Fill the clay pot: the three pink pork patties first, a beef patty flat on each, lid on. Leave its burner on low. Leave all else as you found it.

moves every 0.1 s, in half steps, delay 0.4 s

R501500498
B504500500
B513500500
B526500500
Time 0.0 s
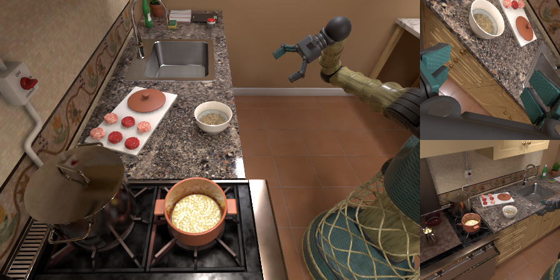C546 R573623470423563490458463583112e669671545

R495500496 B538500499
B549500499
B556500499
B560500499
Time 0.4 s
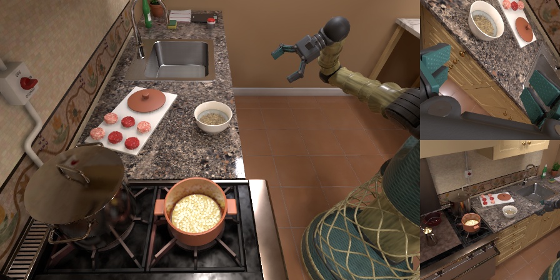C546 R570622468423563489458463583112e667671544

B562500499
B561500499
B557500500
B549500500
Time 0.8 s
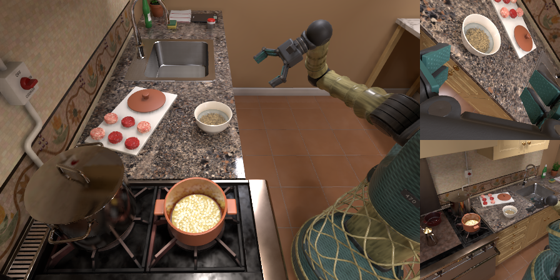C546 R550623459423563490459463583112e649671536

B538500500
B527500500
B514500500
hold
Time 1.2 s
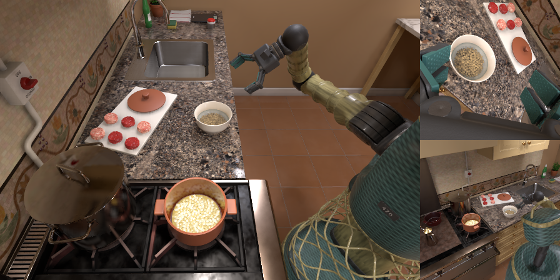C546 R526623449423563490459463583112e625671525

hold
hold
hold
hold
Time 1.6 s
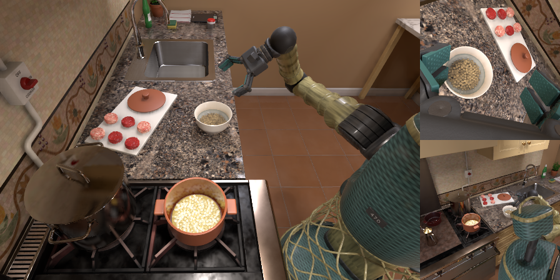C546 R517623445423563490459463583112e614671520

hold
R483504495501502496460
R460510493500502494500
R434516490499502489500
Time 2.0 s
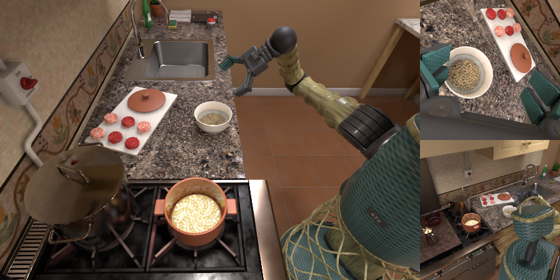C546 R518623445423563490459463583112e614671520

R418520489498504485500
R404522486499506481500
R399524484499508481500
R399524484499508481500
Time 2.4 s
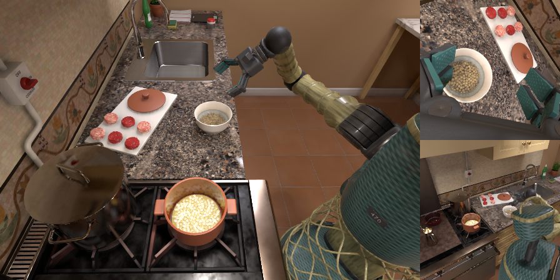C546 R512624444425566490458465584091e612668521

R399524484499506481500
R397524483499506481500
R396524485499506483500
R396524485499506483500
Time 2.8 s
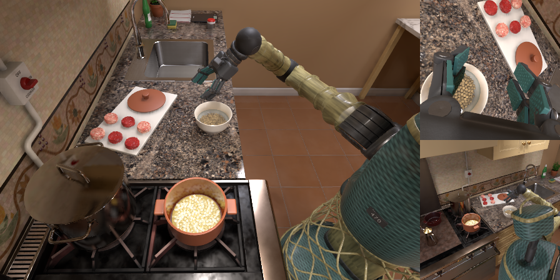C546 R491629441435576493458472586072e598655520

R396524485499508481500
R397522483499508481500
R397522481499506483500
R397522481499506483500
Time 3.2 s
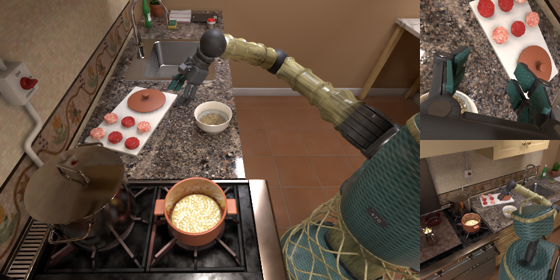C546 R468635438447584494458479588072e581641516

R397522483499508481500
R399522484499508481500e417460433
R399522482499506483500e413462424
R399522482499506483500e414466415
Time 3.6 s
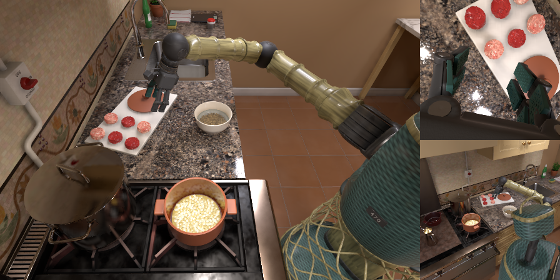C546 R445641435460591496459486590072e563628507

R397520481499506483500
R397524481500506484500
R399526482500506485500
R407532482500504492500
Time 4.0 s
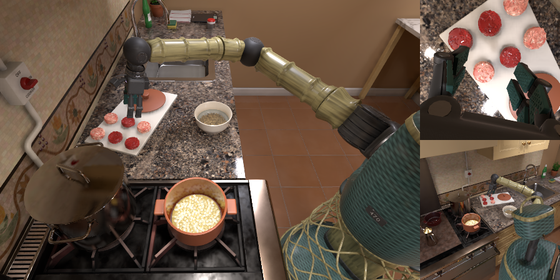C546 R423646432474597496463494593072e545617492

R419538485501502496500
R441534490
R462524494
R481512501501502502500
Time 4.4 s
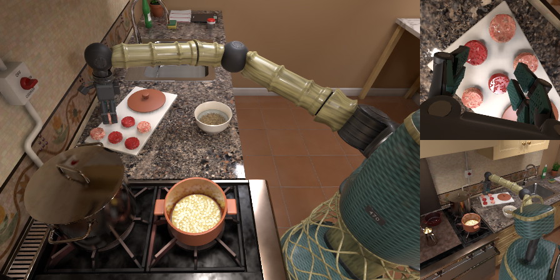C546 R401652429487599495466500594072e525611468

hold
hold
hold
hold
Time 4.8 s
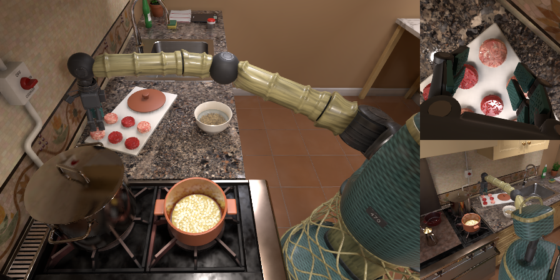C546 R389659426489599496467500594072e515613451

hold
R504494495
R504494493
R504494495
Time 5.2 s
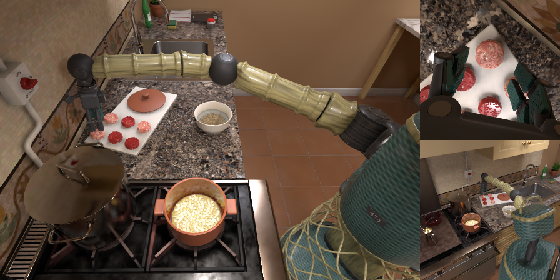C546 R389660427489599496467500595072e514614449

hold
hold
hold
R499518498
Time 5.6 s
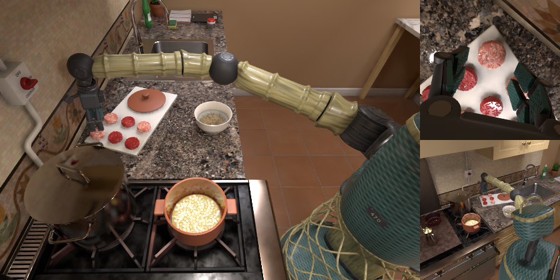C546 R389659426488599496467500594072e514613450

R497536497
R496550499
R496552499
R500548500
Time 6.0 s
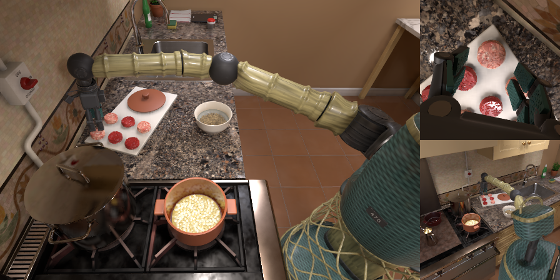C546 R389659426488599496467500595072e514613450

R501536498
R503518497
R503504497
hold
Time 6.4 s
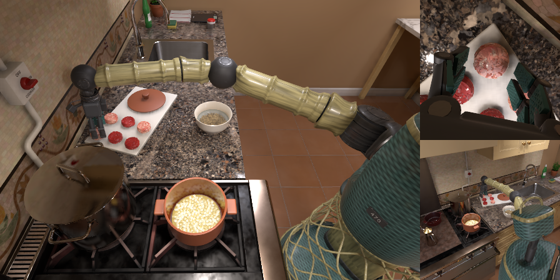C546 R388670426489599496467500594072e514617450

R502496501500500500479
hold
hold
R501498498
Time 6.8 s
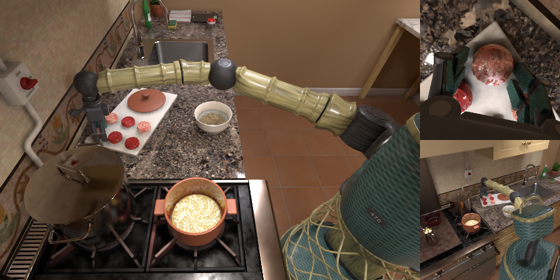C546 R388674426488599496467500594072e514620450

hold
hold
hold
hold
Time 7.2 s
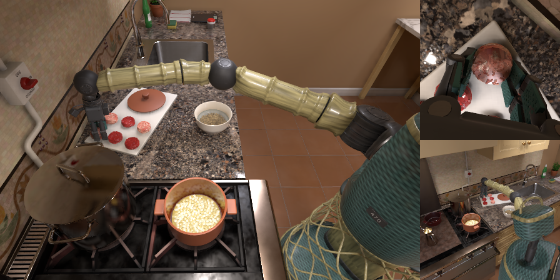C546 R388674426489599496467500594053e514619450

hold
R500502500
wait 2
R500486500
R500464500
R507434496500498500500
R522414489500496500500
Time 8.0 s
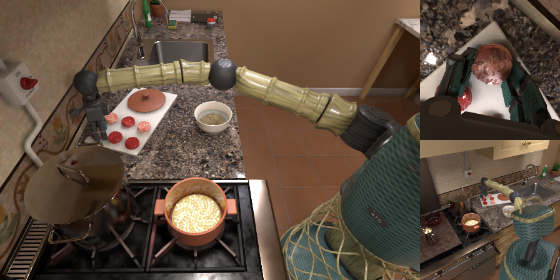C546 R388674426489599496467500594052e513620450

R543412479499492502500
R566424471500488500500
R581438465500486500500
R587448458500484500500e543494568
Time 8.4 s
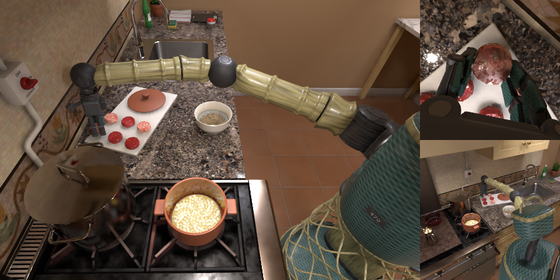C546 R388665426489599496466500594052e514617450

R587456456499484498500
R587460456499484498500
R587458450499482498500
R589458444499480498500
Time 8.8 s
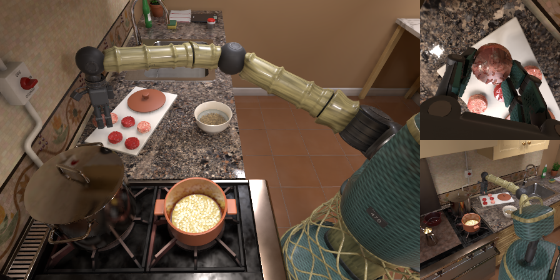C546 R403649420488599495458499591052e521610462

R588462439499482498500
R584466436501482498500
R582470436501480498500
R581472433499480498500
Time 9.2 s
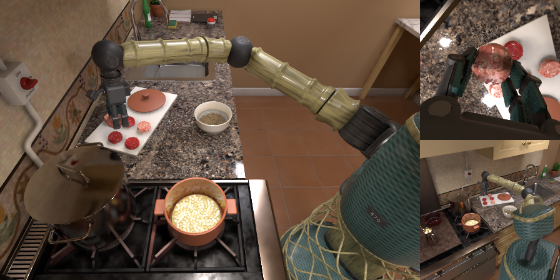C546 R422640410489599494447499585052e529609473

R579478433499482498500
R578480429499482498500e499496498
R576482422501480498500e493496490
R575486419501480498500
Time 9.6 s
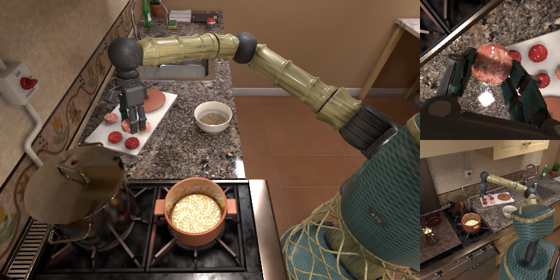C546 R440633397489599493435499576052e534607478

R571492416499480498500
R569496416499480498500
R566504413499480498500
R563510410501480498500
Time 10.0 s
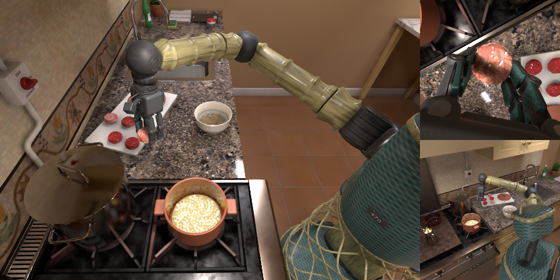C546 R456629381491599492425499566052e534606478

R559516409500482500500e473492461
R555522409498482499500
R552528411499480498500
R548530412499482498500
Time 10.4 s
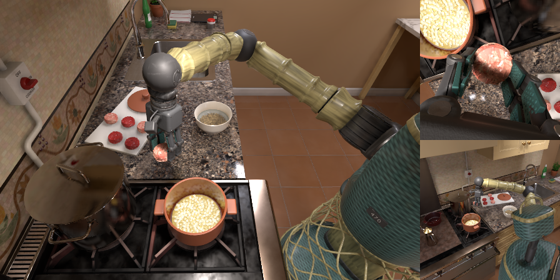C546 R471629363493599490416499555052e531602473

R543536414498484499500
R536538423498486499500
R526534445500492500500e479506465
R516526467500496500500
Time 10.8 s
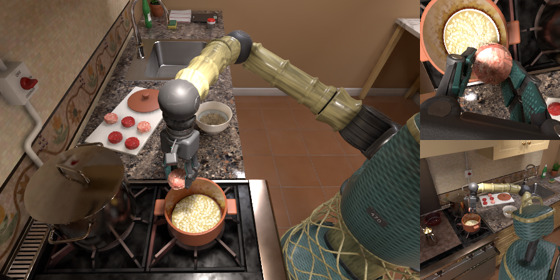C546 R483635344495599489409500542052e526600464

R509514484
hold
hold
R500498500
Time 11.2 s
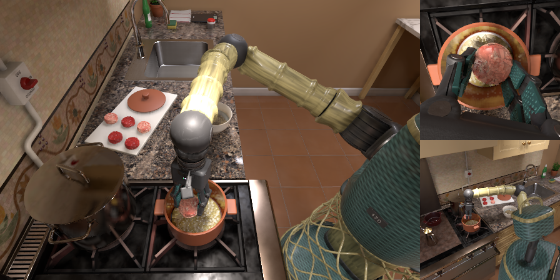C546 R490642330496599489406500534052e520599454

hold
hold
hold
R500498500
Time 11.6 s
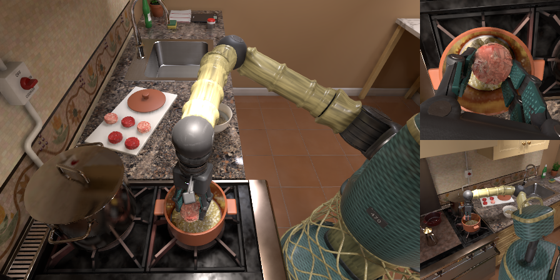C546 R490643329496599489406500534052e519599453

hold
R500500500
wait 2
R501512498
R499528496
R496550493
R494562490
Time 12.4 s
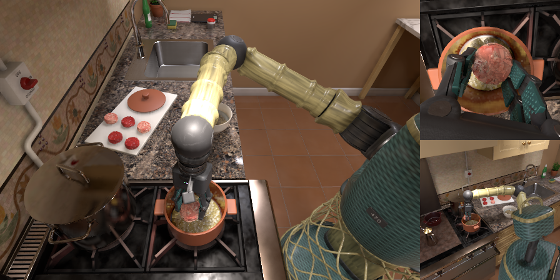C546 R490643329496599489406500534052e519599453

R496564491
R498558493
R499546498
R501534498e495520503
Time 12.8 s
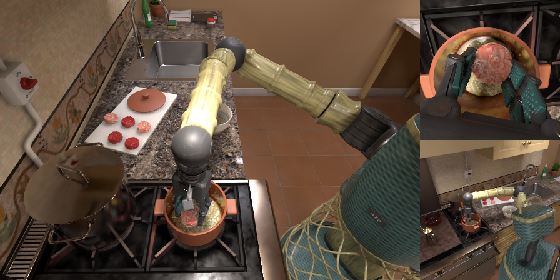C546 R489652328496599489406500534052e518601452

R502528499
R500524500500500500509
R500514500
hold
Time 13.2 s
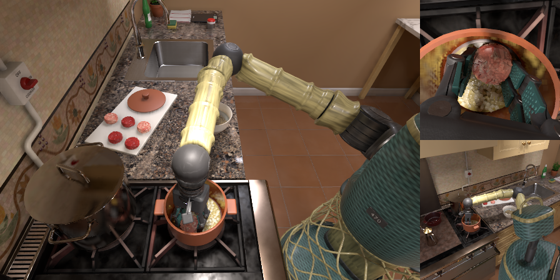C546 R489663327496599489406500534052e517605452

hold
hold
hold
R502482499
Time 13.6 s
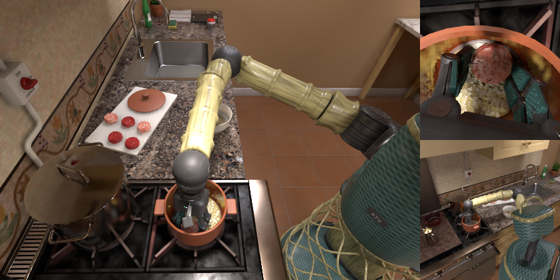C546 R489667327496599489406500534061e516608452

R502460499
R502434501
R501418504
R503406513500502500500
R501404527500506500511e517474515
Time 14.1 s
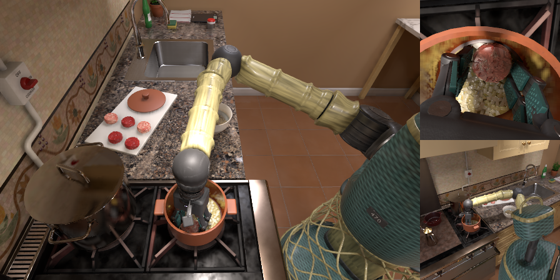C546 R489665327496599489406500534061e516608452

R493428556502514499500
R485456583504520495500
R479476598504524495500
R473486603504528495500
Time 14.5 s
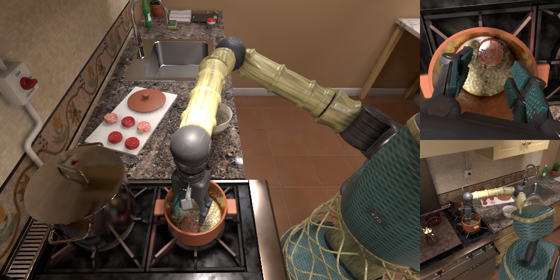C546 R489647329496599488406500535061e519601453

R471492602505528495500
R468496599505528495500e532526555
R464500598505528495500
R462506599505530495500
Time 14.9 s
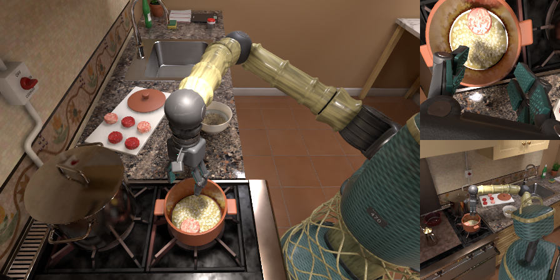C546 R485638347497600491413502549072e525600464

R458506598505530495500
R455510593505530495500
R452516590505530495500
R450520590505530495500
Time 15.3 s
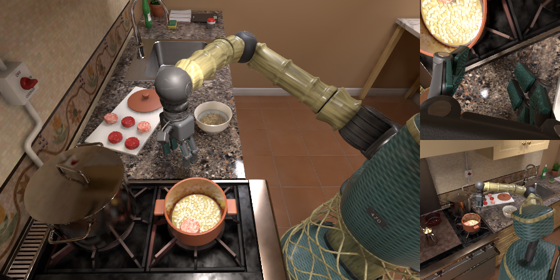C546 R478637369499600494426503567072e533605476

R446522589505530495500
R443522584505530495500e507520512
R441524583505530495500
R439526583505530497500
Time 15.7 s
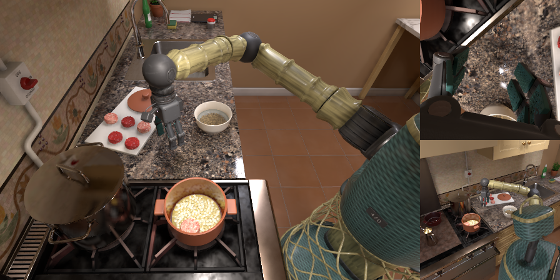C546 R468640390502600497443504582072e539609484

R436528580505530497500
R433528575505528495500
R432530570505526497500
R433536568505526497500
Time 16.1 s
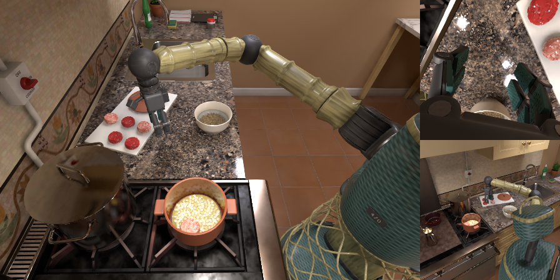C546 R455645409506600499463504593072e541613487

R437544561504520499500
R444548551504514499500
R460542532
R477530516
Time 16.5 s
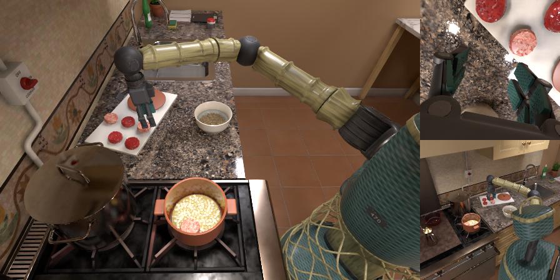C546 R440651426510600500484502599072e539614486

R491514504
hold
R502496492501500502500
R504496493
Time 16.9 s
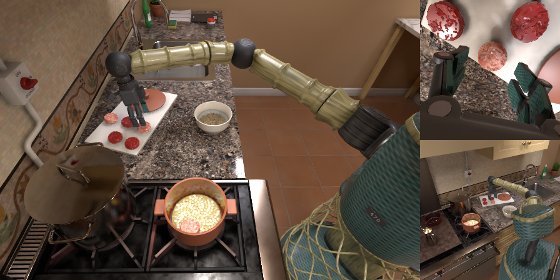C546 R430661436512599500493501600072e535614482

R504500495
R500512494
R498528493e494516498
R497540495e496522501
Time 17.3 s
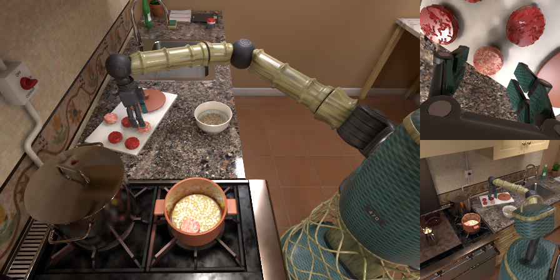C546 R429662437511599501493500600072e535615481

R498546499
R499540502
R499532502
R499518502
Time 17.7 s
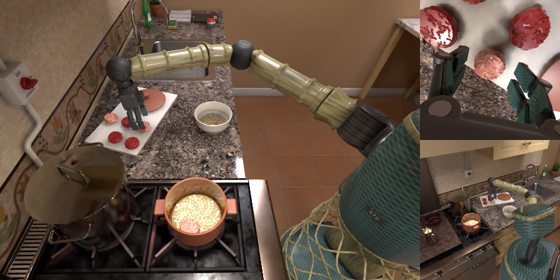C546 R428666436510599501493500600072e534616481

hold
hold
R502500501500500500478
hold
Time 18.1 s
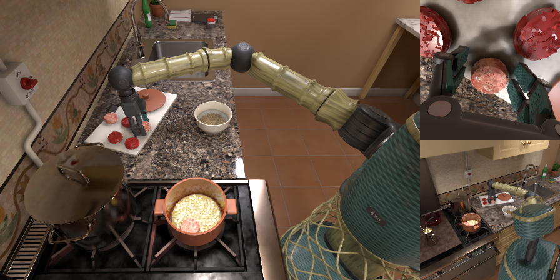C546 R428674436511599501492500600072e534619482

R500500500
hold
hold
hold
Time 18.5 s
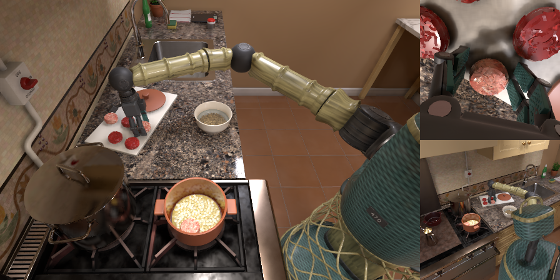C546 R428674436511599501493500600065e534619482

R501484498
R501460496
R511430491
R526414480
R551424458500498500500
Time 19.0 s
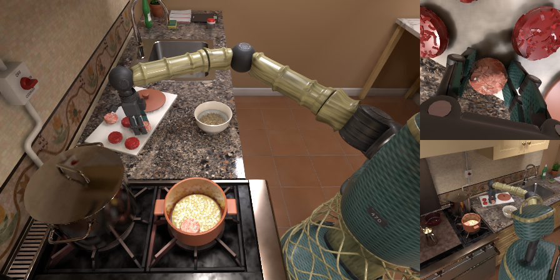C546 R428674436510599501493500600052e534619482

R575448440
R587464429500498500500
R586470422501496498500
R585474418501496498500e513508514
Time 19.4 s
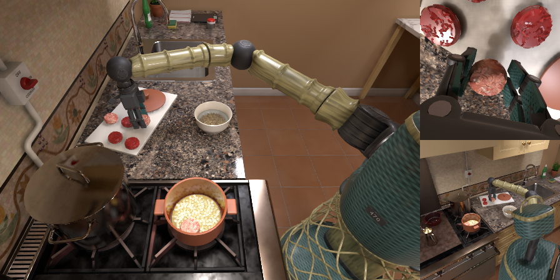C546 R430662435510599501493500600052e535615482

R582478417
R577478418499498498500
R575476417499496498500
R569478416
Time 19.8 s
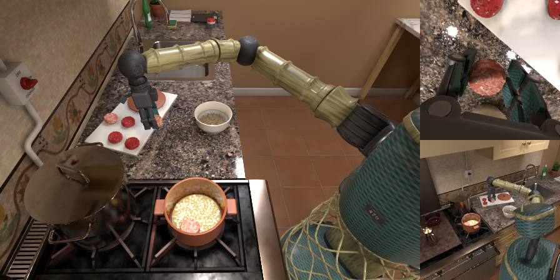C546 R447653422510600501490500600052e540614487

R566480415499498498500
R561480415499498498500
R559482415499498498500e477482471
R558482406499496498500e471480463
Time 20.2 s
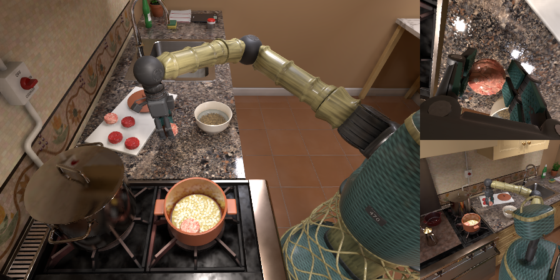C546 R464647404509600502488499599052e541613488

R557484400e469474456
R554486397e467468449
R549490400498498499500e466468445
R544496396498496499500e462468435
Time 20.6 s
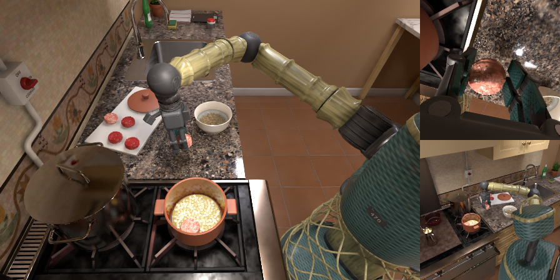C546 R478643385509600502487499599052e538609483

R540500395e461470431
R538504396501498498500e462474429
R532508407
R522512429498498499500
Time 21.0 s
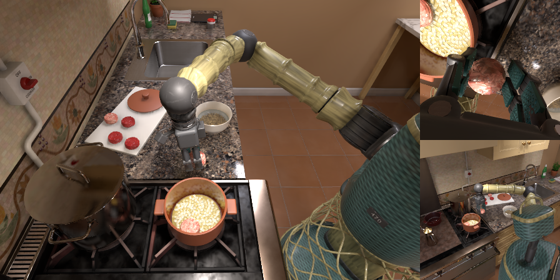C546 R490640364510600502485500599052e531602473

R513512454
R508508479
hold
R500500500
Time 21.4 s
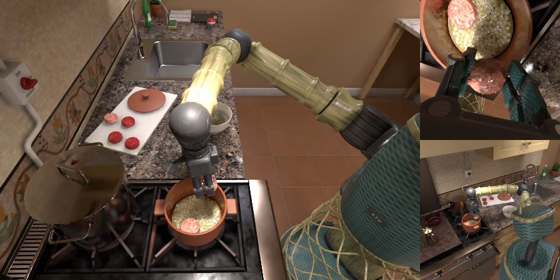C546 R498641342510599503483499599052e523596457

hold
hold
hold
R502514501
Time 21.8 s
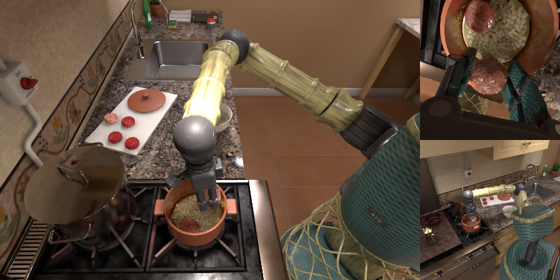C546 R499643336510599502482500598052e521595453

R504530501
R506550502
R506562502
R504564501e493530504
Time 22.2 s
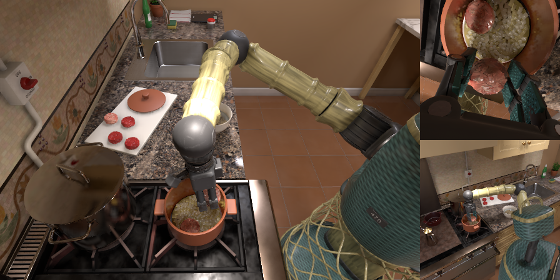C546 R499643336510599502482500598052e521595453

R504558501e493530504
R502548501
R502536501
R502528499
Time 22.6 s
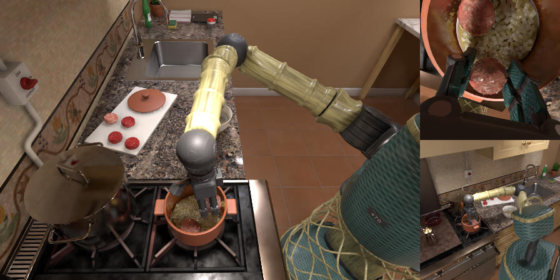C546 R500655336510599502482500598052e520598454

R502522499500500500509
R501512498
R500504500
hold
